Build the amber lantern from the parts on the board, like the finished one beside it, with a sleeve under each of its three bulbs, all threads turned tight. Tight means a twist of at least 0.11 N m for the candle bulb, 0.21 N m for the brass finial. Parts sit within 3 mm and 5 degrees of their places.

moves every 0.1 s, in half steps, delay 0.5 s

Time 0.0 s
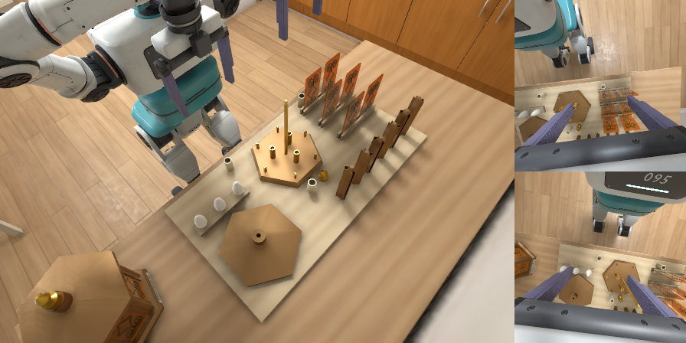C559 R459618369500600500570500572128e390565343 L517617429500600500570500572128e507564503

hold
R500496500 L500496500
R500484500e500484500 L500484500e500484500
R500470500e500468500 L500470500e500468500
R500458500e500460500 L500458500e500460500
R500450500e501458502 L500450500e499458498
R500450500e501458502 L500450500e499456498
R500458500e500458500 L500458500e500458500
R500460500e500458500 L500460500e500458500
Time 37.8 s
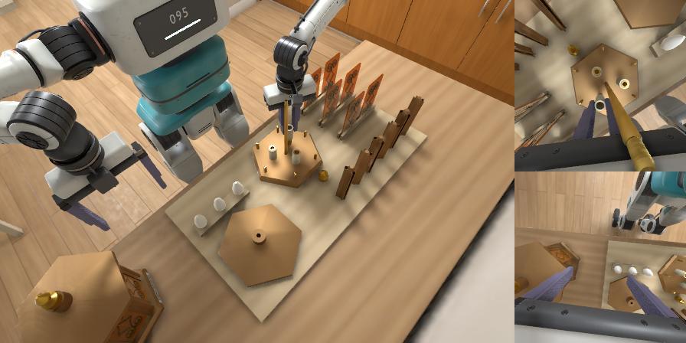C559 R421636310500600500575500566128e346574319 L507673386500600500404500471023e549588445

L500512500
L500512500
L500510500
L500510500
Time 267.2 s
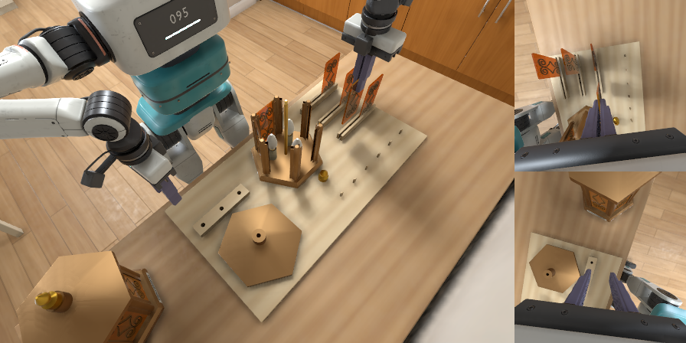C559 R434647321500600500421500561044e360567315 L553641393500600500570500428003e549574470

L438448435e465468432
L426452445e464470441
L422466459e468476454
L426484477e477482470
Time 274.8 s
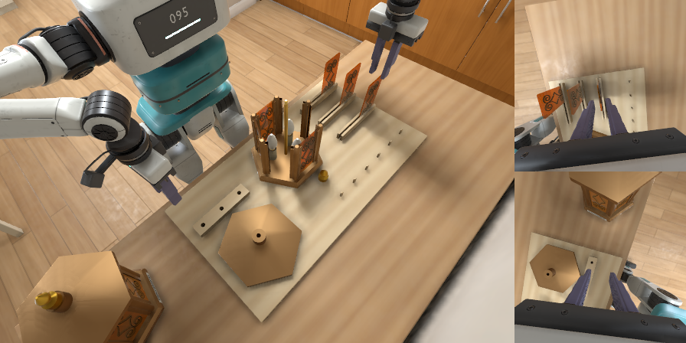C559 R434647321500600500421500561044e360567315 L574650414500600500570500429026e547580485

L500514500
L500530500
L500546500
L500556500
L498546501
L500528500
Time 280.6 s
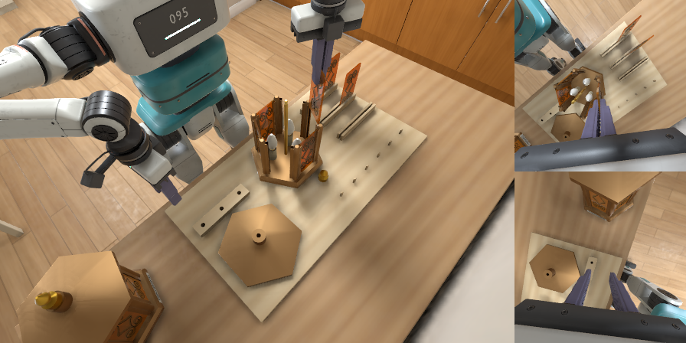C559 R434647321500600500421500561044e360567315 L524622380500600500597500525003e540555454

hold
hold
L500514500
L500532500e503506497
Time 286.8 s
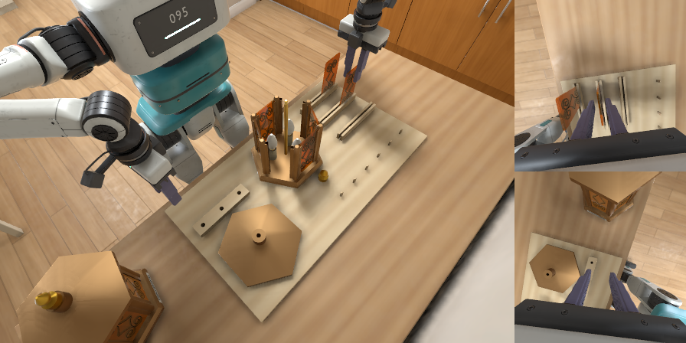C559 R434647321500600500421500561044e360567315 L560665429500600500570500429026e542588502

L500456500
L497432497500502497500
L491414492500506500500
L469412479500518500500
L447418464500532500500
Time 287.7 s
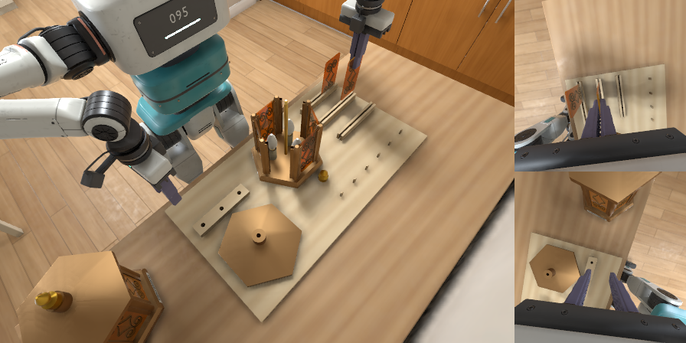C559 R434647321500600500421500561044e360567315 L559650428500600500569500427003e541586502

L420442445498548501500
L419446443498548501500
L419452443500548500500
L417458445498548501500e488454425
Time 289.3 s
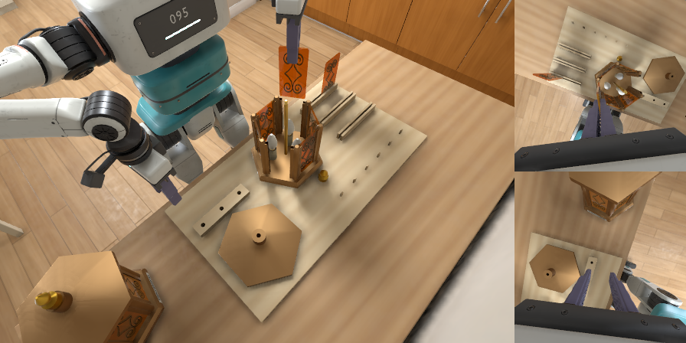C559 R434647321500600500421500561044e360567315 L509617394500600500473500404003e542558461

L501510502
L500510500
L499508498
L500508500
L500510500
L500510500
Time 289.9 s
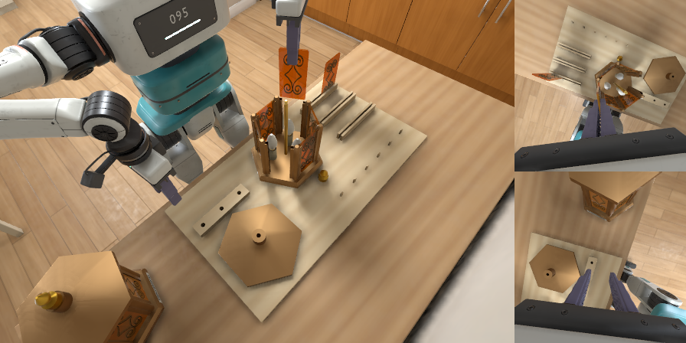C559 R434647321500600500421500561044e360567315 L510618394500600500473500404003e543559462

L500510500
L500510500
L500508500
L500506500
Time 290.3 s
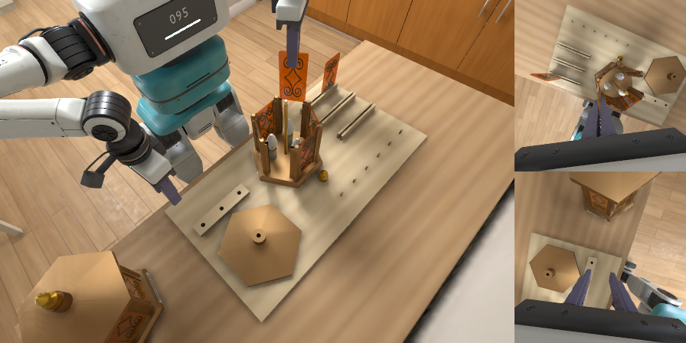C559 R434647321500600500421500561044e360567315 L510620394500600500473500404003e543559461

hold
hold
hold
L500514500
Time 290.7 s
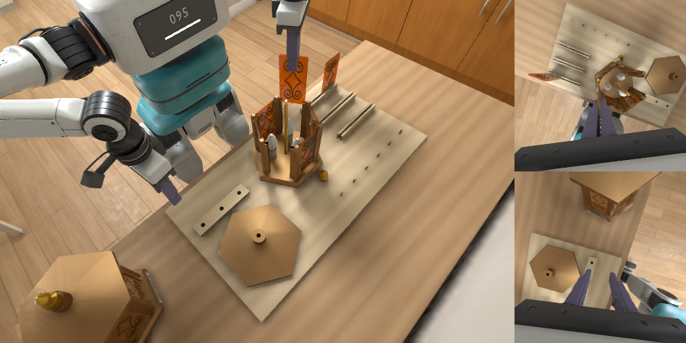C559 R434647321500600500421500561044e360567315 L510623394500600500473500404003e544561461

L500532500e503506497
L500556500e506514495
L500572500e509524492
L500580500e511530491
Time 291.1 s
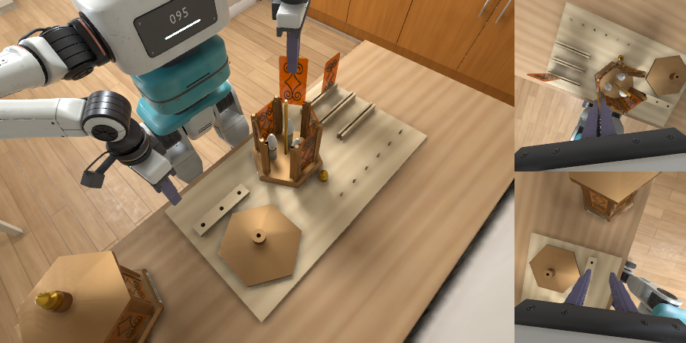C559 R434647321500600500421500561044e360567315 L510624394500600500473500404003e544561461

L500580500500500500500e511530488
L498574501
L500564500
L501552502
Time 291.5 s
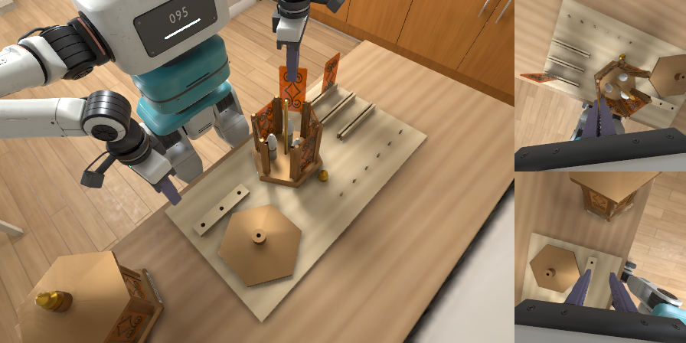C559 R434647321500600500421500561044e360567315 L510633394500600500473500404003e545563461

L500540500
L500528500
L500516500
hold
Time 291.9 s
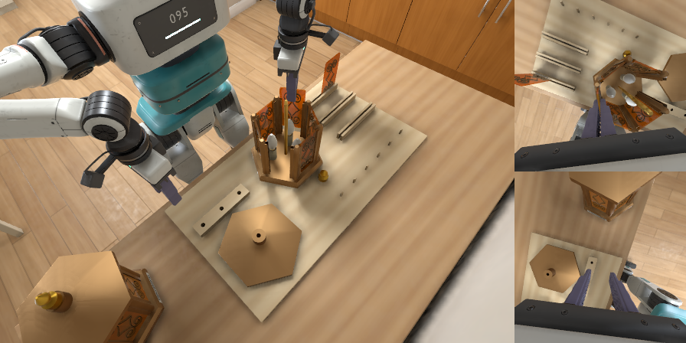C559 R434647321500600500421500561044e360567315 L509651394500600500473500404003e547570458

L500502500
hold
hold
L500500500
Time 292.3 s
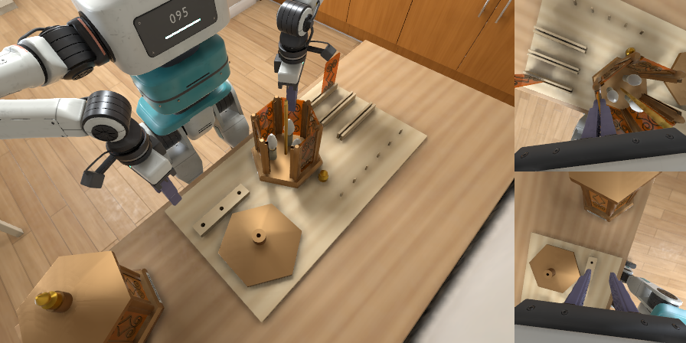C559 R434647321500600500421500561044e360567315 L510659394500600500473500404003e549574456

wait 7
L500500500500500500523
hold
hold
hold
hold
hold
L500496500
L500482500
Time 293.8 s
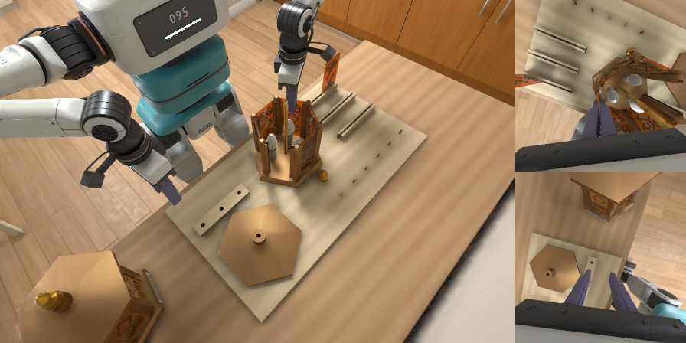C559 R434647321500600500421500561044e360567315 L510659394500600500473500404003e549575456

L500464500
L500442500
L504430505500496500500
L517440522500486500500
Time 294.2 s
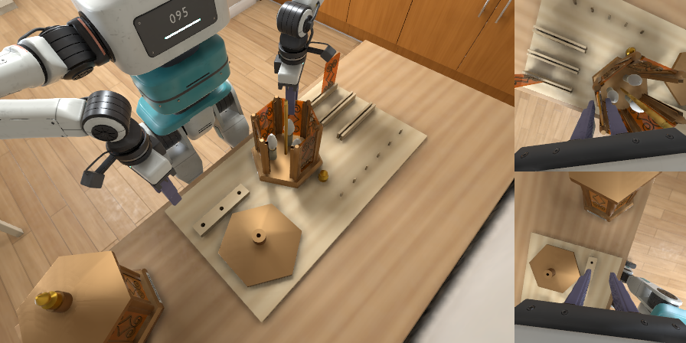C559 R434647321500600500421500561044e360567315 L510659394500600500473500404026e549575456

L532458543500474500500e497490564
L547474563500462500500e497504585
L556484576503452500500e497522600
L560494581503450500500e492534603
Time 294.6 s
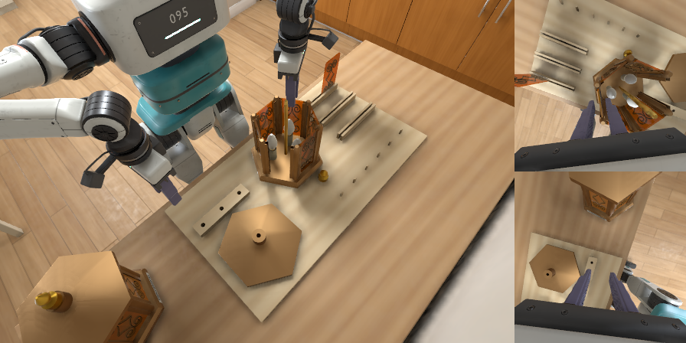C559 R434647321500600500421500561044e360567315 L510649394500600500474500404026e548572458

L561502582502450499500e485544601
L563508581502450499500e479552598
L560514581502450499500e473556590
L561518579502452499500
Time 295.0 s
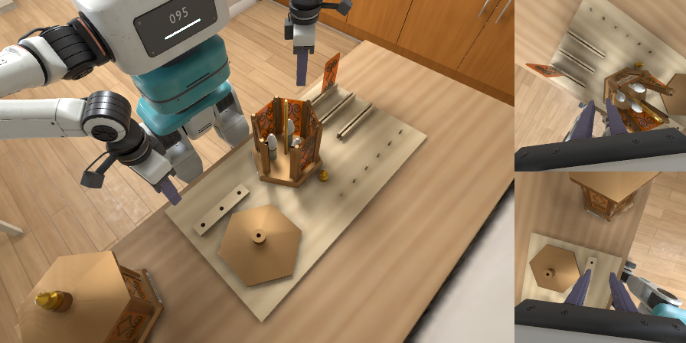C559 R434647321500600500421500561044e360567315 L518640405500600499497499400026e547570472

L559522576502452499500
L553532570503456500500
L546536558503464500500
L530532537503478497500
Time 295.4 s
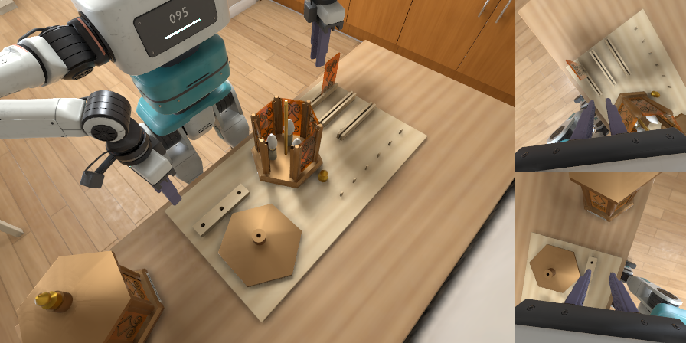C559 R434647321500600500421500561044e360567315 L531641423500600499535499406026e544580495

L514526517503490497500
L504514505
L501504502
L500500500499500498500
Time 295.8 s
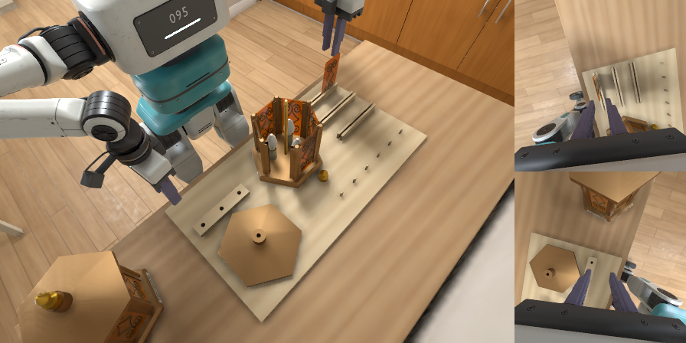C559 R434647321500600500421500561044e360567315 L543647440499600499565500424026e535593512

hold
L500500500500500500500
hold
hold
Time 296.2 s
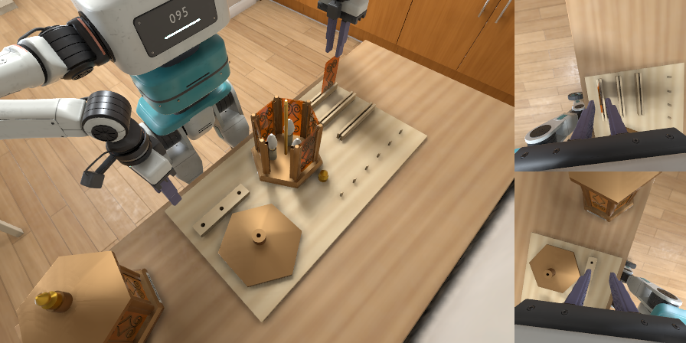C559 R434647321500600500421500561044e360567315 L545651443500600501570501429026e532596516

L500514500
L500530500
L500546500
L500554500
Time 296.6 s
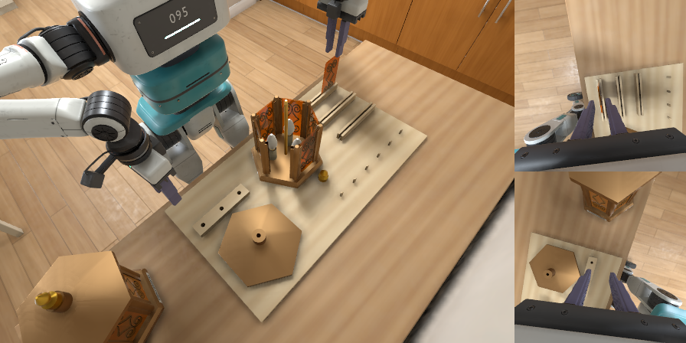C559 R434647321500600500421500561044e360567315 L546651443500600500570500429026e531597516

L500546500
L500528500
L500512500
hold
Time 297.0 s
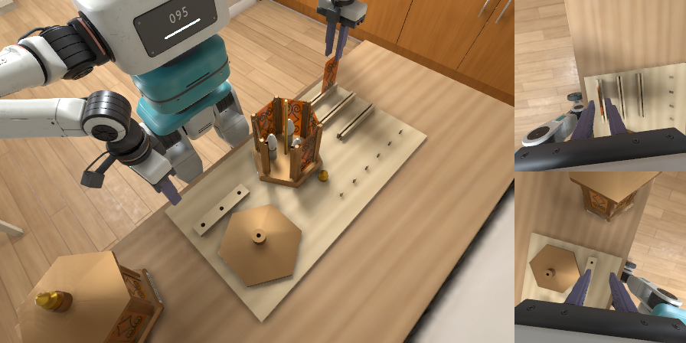C559 R434647321500600500421500561044e360567315 L546656443500600500570500429026e531597516

hold
L500500500500500500474
hold
hold
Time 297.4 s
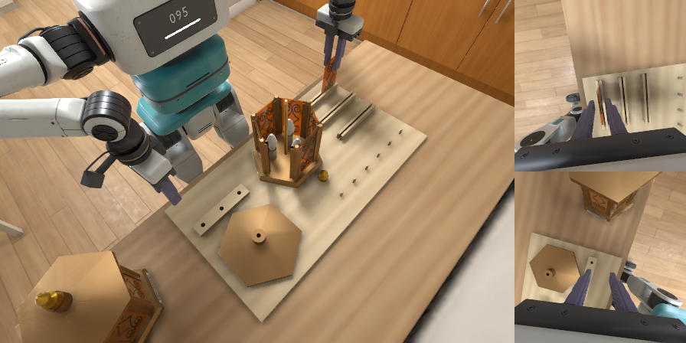C559 R434647321500600500421500561044e360567315 L545664443500600500570500429026e531597517

hold
hold
hold
L500496500
L500480500
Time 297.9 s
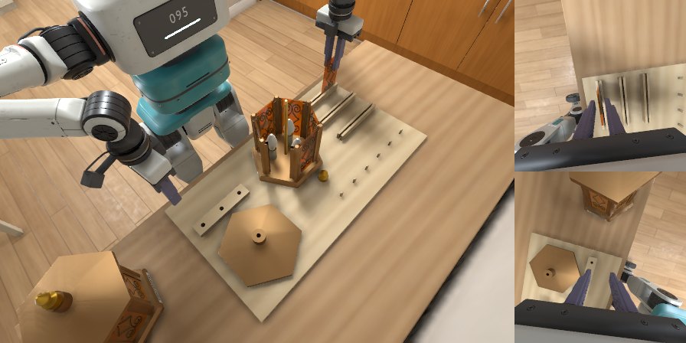C559 R434647321500600500421500561044e360567315 L545664443500600500570500429011e531598517

L502458499
L499432496500498500500
L496412490500494500500
L486412469500480500500
L478420447500464500500
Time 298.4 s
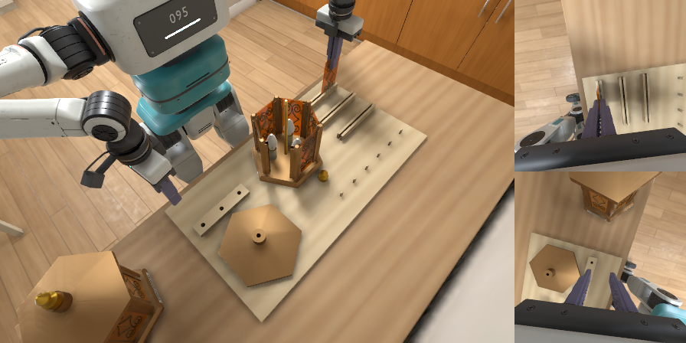C559 R434647321500600500421500561044e360567315 L545664443500600500570500429003e531598517

L474430430500456500500e541438432
L473438417500450500500e538424422
L478444411500446500500e531424417
L481450408498444501500e522430412
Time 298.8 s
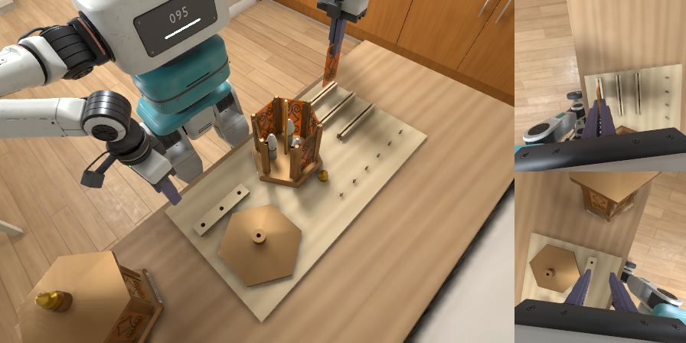C559 R434647321500600500421500561044e360567315 L545648442500600500573500432003e532596515

L481456405498444501500e513434412
L482458404499444498500
L482460404499442498500
L478462402497442500500
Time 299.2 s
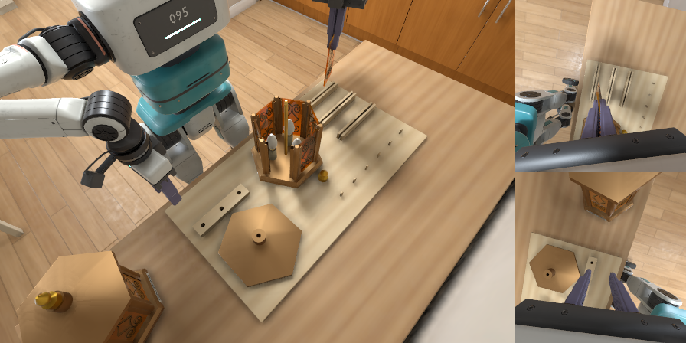C559 R434647321500600500421500561044e360567315 L539632425501600501592500462003e541582501

L474464403497442500500e481450408
L470466404499440498500e474452409
L463468405499438498500e466458410
L454472410498438501500e462464414
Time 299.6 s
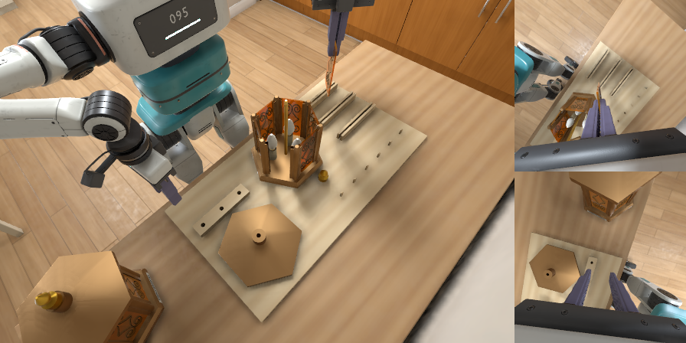C559 R434647321500600500421500561044e360567315 L536622404500600501600500504003e545567480

L442478418497438500500e457466421
L429482424499438498500e451468426
L419490435500442500500e448474431
L414500445498446501500e449478444
